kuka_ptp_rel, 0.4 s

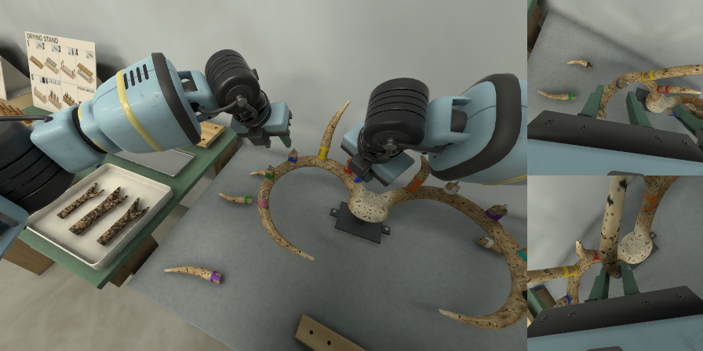R joints 118 43 -85 116 -115 100 -55, 532 -221 205, 39 -23 -89, -79 -59 -20, 21. L joints 115 17 -78 87 -108 70 -124, 610 -33 228, 39 -39 -83, -32 -91 27, 41. Torso joints 390. Base. Head 0 46. Camera 201 0 535, 70 0 -72, 0 -100 0

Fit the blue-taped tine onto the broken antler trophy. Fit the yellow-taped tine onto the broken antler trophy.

R: PTP_REL {A1 4.58, A2 -13.39, A3 -6.38, A4 -9.88, A5 -2.03, A6 1.35, A7 -2.58}
R: GRIP(1.3)
L: PTP_REL {A1 -4.46, A2 5.60, A3 2.31, A4 -4.47, A5 6.86, A6 0.43, A7 1.02}
SET_torso({t1 2.7})
